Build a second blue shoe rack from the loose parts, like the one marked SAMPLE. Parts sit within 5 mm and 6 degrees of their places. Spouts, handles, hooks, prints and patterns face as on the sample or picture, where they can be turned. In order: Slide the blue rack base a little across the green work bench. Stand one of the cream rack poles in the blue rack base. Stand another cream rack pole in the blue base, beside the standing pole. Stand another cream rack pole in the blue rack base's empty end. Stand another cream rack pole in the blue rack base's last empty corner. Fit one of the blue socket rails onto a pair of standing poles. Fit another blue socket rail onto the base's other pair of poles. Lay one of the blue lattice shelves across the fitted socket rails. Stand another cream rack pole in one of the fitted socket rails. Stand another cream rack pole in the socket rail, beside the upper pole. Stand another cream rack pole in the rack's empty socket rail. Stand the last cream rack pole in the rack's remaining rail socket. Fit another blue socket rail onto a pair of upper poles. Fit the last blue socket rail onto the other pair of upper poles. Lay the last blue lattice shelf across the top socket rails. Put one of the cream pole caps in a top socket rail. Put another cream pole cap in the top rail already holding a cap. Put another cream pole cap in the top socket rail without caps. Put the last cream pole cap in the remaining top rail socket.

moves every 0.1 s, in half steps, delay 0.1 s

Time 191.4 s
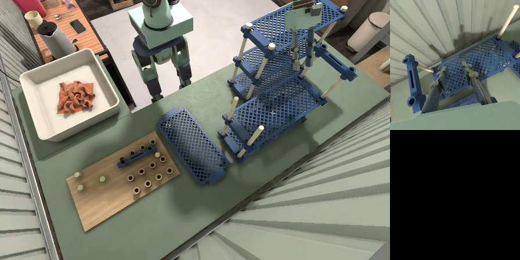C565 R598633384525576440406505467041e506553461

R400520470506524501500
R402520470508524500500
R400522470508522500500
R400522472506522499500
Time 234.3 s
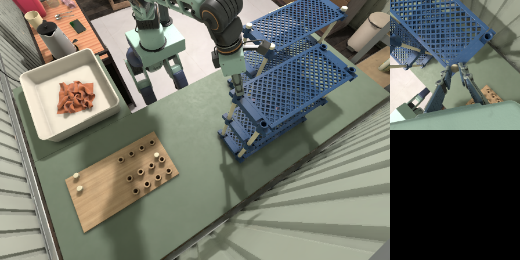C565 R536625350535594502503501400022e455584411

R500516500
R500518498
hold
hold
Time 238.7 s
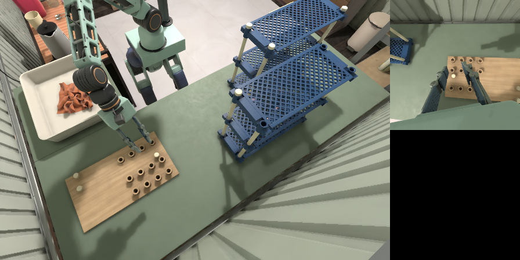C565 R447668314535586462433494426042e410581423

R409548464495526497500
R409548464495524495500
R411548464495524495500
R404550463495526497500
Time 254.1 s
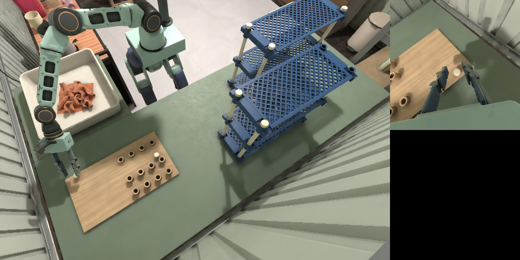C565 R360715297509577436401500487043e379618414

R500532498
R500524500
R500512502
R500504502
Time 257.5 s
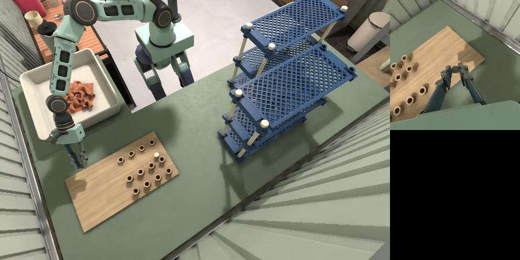C565 R374709306508577436401500487022e393614423

B500536501
B501536501
B501537500
B500537500
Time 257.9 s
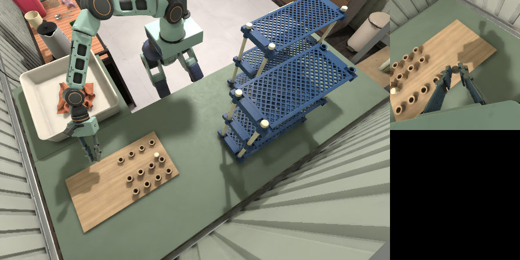C565 R388709314508576436401500487022e406614431

B500536500
B500533501
B500531501
B500529500
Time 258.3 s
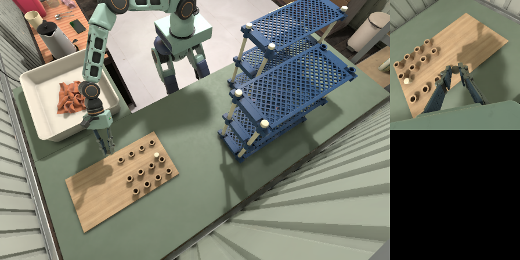C565 R401709323508576436401500487022e420614440

B500525500
B500521500
B500517500
B500513500
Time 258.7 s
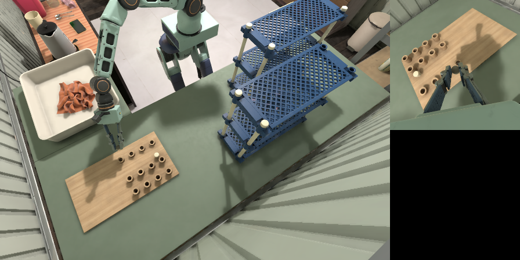C565 R410709328508576436401500487022e429614446

B500509500
hold
hold
hold
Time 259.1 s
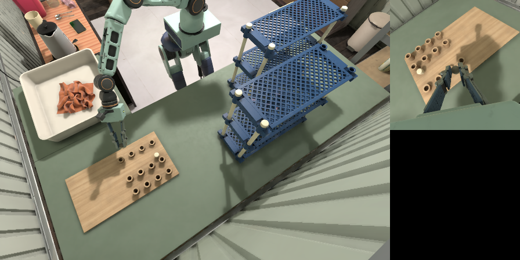C565 R413709330508576436401500487022e433614448

hold
hold
R516486501
R537472500
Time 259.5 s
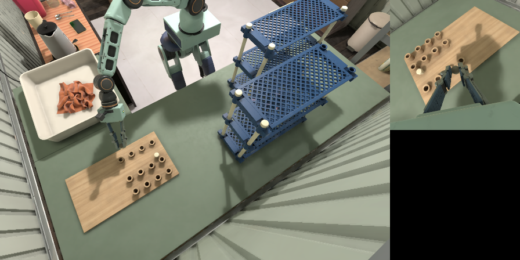C565 R413709330508577436401500487022e433614448

R560454502
R576440500502498500500
R582434501502496500500
R582436501500494500500
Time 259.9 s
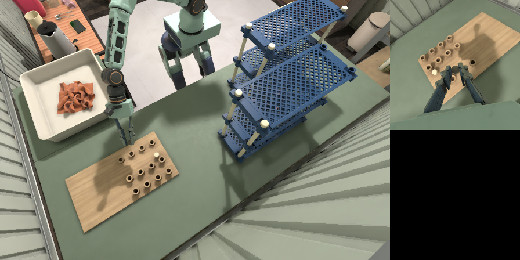C565 R427697330509577436401500487022e439603449

R582436501500492500500
R586434502500492500500
R584434503500492500500
R584434501502492498500
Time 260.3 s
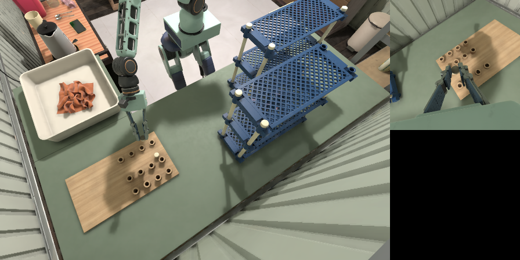C565 R446683331511576436402499482022e450591452

R584432501502492498500
R582436501500492500500
R584434501500492500500
R586432500500492500500
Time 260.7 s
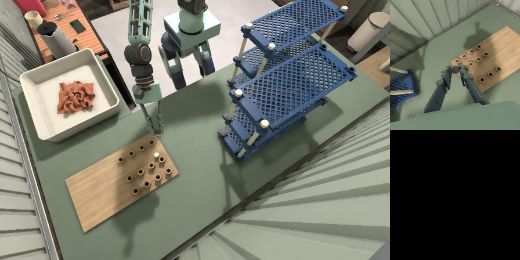C565 R464668331516576437403500476022e461582455

R586432502500492500500
R582434501500492500500
R584432501500492498500
R584436501500492498500
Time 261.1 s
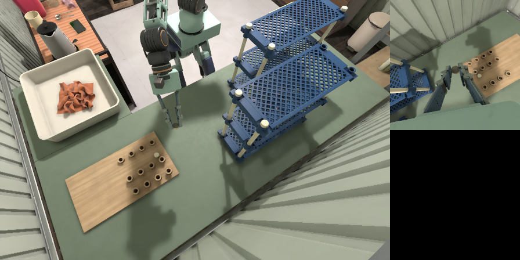C565 R483653332519577439404500470022e471576459

R584436503500490500500
R584436503500492500500
R587440504500492500500
R590444508500492500500
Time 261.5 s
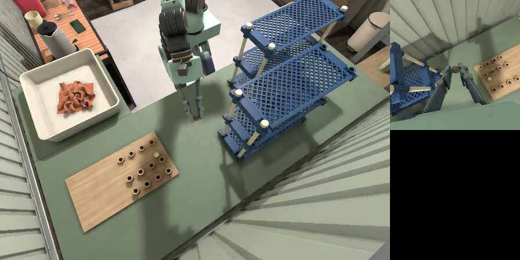C565 R502639332523577440406500465022e479573461

R592446511500492500500
R593448513500492498500
R593454515500492498500
R596460519500492500500
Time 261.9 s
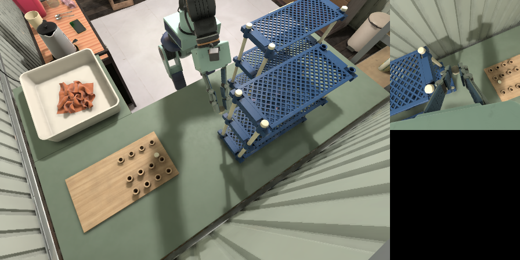C565 R522627335527577441409500459022e486572462

R599466522500492500500
R599468524500492498500
R600474528500492498500
R598478530500492500500
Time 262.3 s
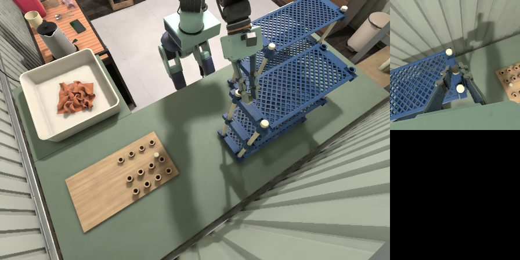C565 R544620340530576443411501454022e493571463

R603482533500492500500
R601488534500492500500
R600494536500492498500
R600498538500490498500
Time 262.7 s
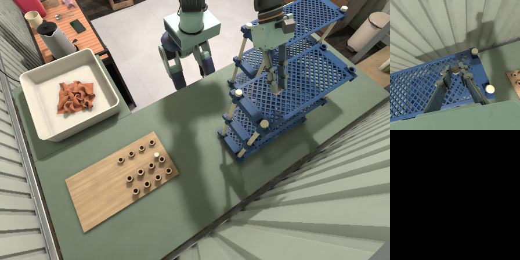C565 R567616348533577445414500449022e501571463

R598498539500492500500e527506494
R600500540500492500500e531510491
R601502542500492500500
R601500542500492498500
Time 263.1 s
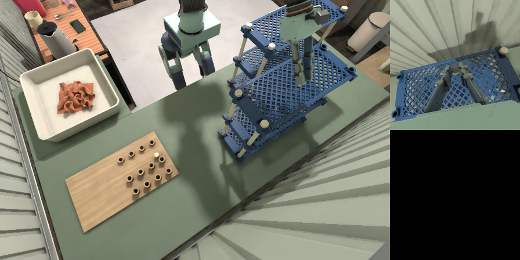C565 R589616357537577447418500443022e508573462

R596500539500492498500
R599500541500490500500
R600502540500492500500
R600502540500492498500
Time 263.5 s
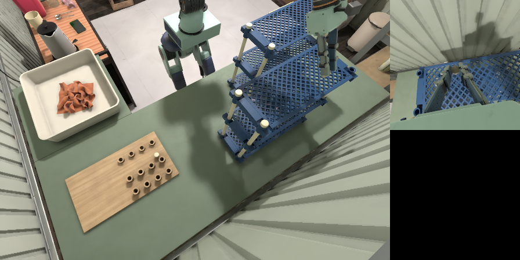C565 R611616366540577450421500438022e518576460

R599502541498492498500
R599502541498492500500
R599508541500494500500
R592516538500496498500
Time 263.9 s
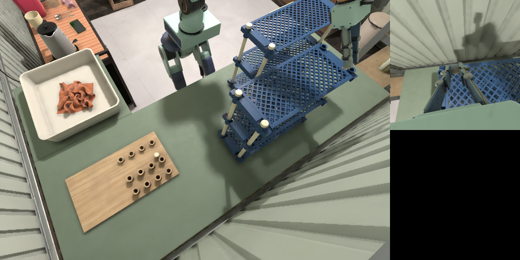C565 R632617375542577452425500434022e531583459

R565524527
R538524514
R517516505
hold
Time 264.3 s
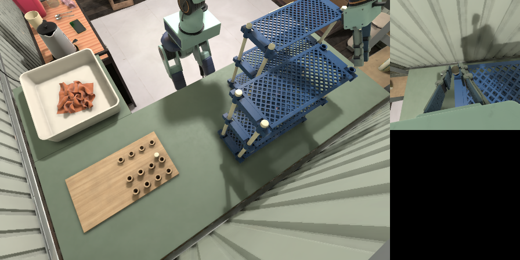C565 R645622380543576452425500433022e542590459

hold
hold
hold
R500510500500500502500
R500520500
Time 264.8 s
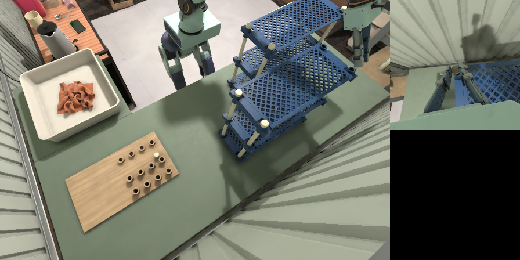C565 R645622380544576452425501433022e542590459

R502522500
R500518500
R500522500502500502500
R502534498503500504500
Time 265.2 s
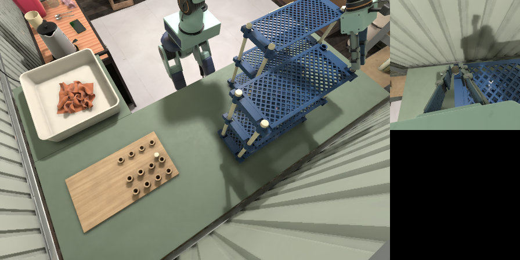C565 R645626380543576452426500433022e542590459

R502540498
R500546498
R503554495506500507500
R503564495508500511500
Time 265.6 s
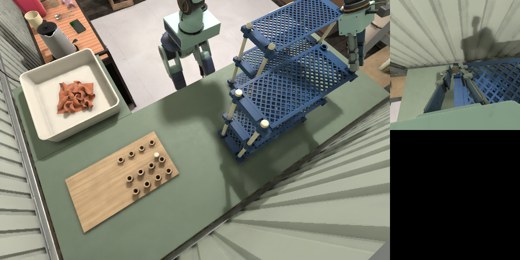C565 R645627380544575451426500433022e541589459

R503562495
R502556498
hold
hold
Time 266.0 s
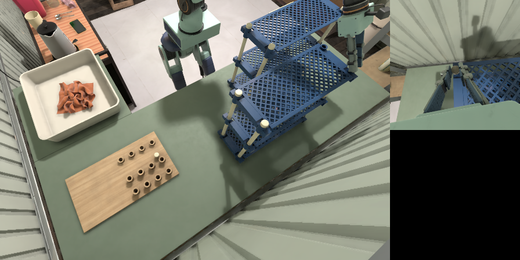C565 R645628380544576452426500433022e542590459

R502530498505500505500
R500510500502500502516
R500506500
R500504500
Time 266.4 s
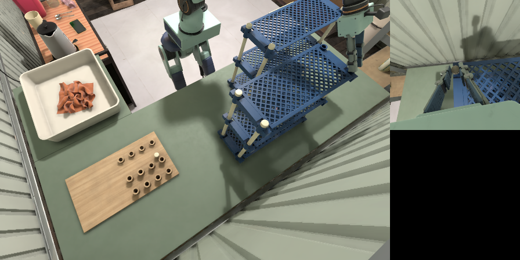C565 R645629380543576452426500433026e541589460

hold
hold
R500500500
hold
hold
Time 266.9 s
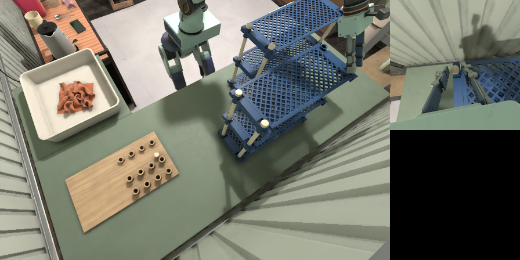C565 R645629380543577453426500433038e541589459

R500486500
R498470498
R480464492
R459466482
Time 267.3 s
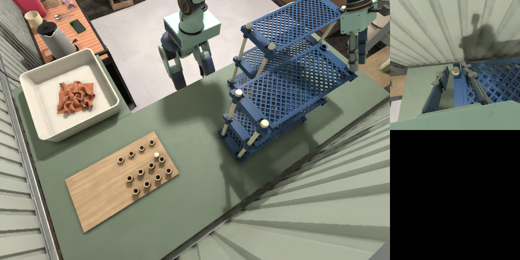C565 R645625380543577453426500433038e542590459

R430472470
R413482463500500500505e431462492
R401490459502502502500e427464493
R399494458e434470496
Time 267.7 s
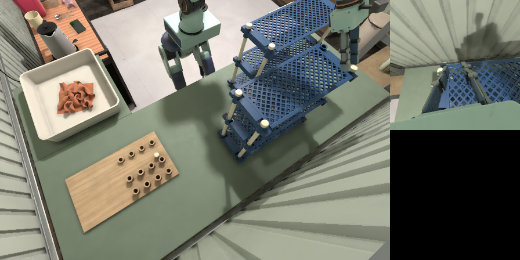C565 R629620373543577452425500433041e532583458

R403496459502500502500
R401498458
R401500456503502504500
R401500456
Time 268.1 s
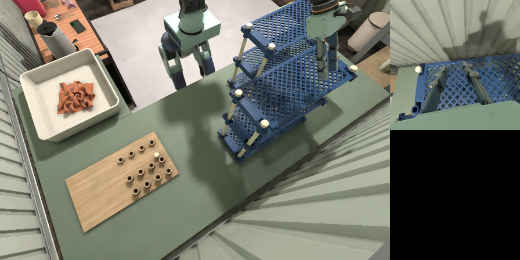C565 R607619364542578453425500434043e517577458

R403502455
R405502457502500502500
R403504455503502504500
R405504455
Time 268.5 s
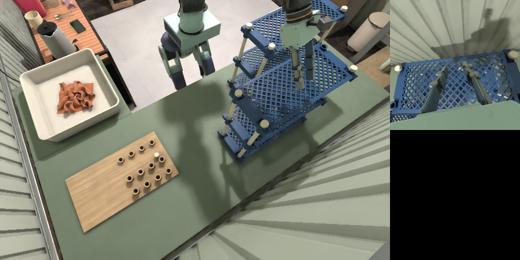C565 R585619354540579454425500434043e507575457

R405504455502502502500
R403506455
R405508455502502502500
R405508455503502504500
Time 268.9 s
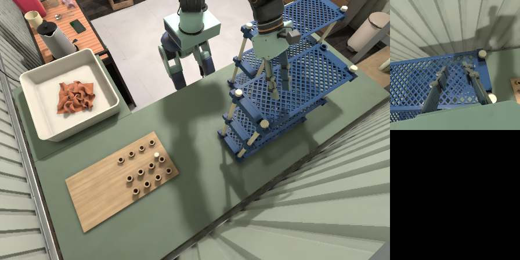C565 R564620344539580455424501435043e499576454

R405512455
R403518455e459520472
R403522459500502502500e458520474
R404528463502502502500
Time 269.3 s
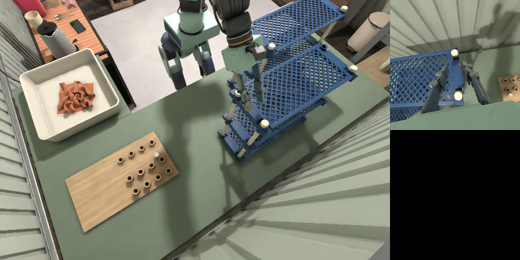C565 R542623334538581456423500436043e491580449

R407536466502502502500
R407544468
R411550474500500502500
R412558478503500504500
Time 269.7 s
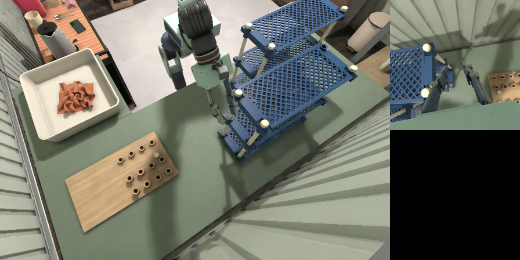C565 R522631327536582456423501436043e483585444

R414564481503502504500
R419564484
R424568489500502502500
R425574491502502502500
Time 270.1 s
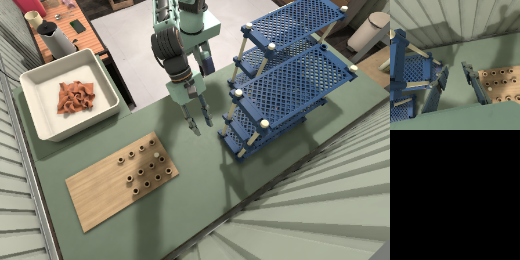C565 R503646323535583457422500437043e475590441

R429580494502502502500
R432580498
R433582502502502502500
R435584501503502504500
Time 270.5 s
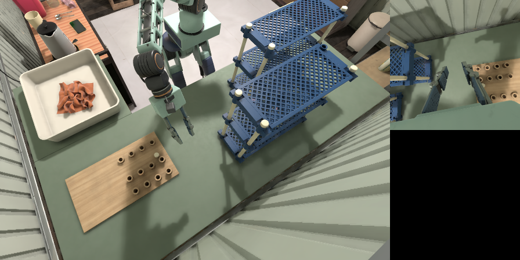C565 R487663322534584458422500438043e466595439

R436584499
R435584501
R433584502502502502500
R434584500
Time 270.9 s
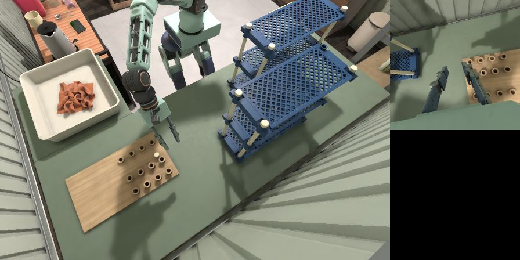C565 R473682322532585459421500438043e459602437

R436584499
R437586501503502504500
R439586501
R447584501
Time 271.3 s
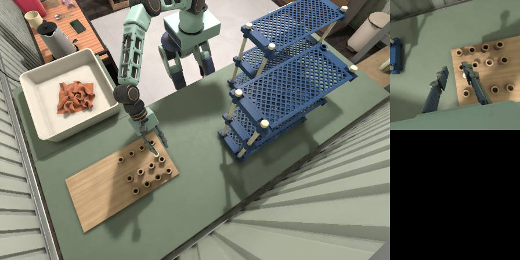C565 R459701322531587461421500439043e452613433

R464566502
R480548500
R492522500
hold
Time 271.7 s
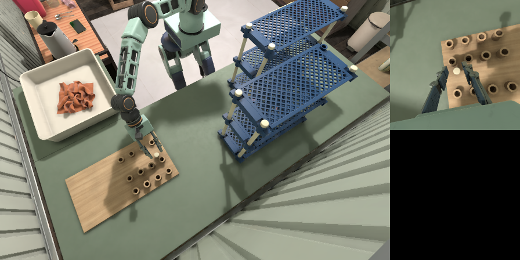C565 R452714322530587461421500439043e448623431

R500500500
hold
hold
R500512502
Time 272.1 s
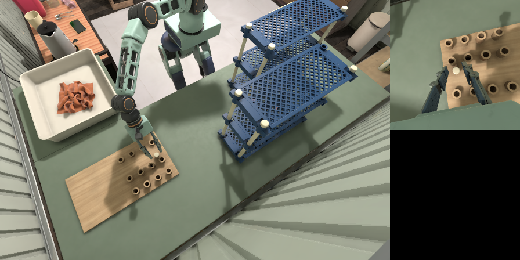C565 R452714322530587460420500439043e448624431

R500524502
R500532502
R500532500
R500524500
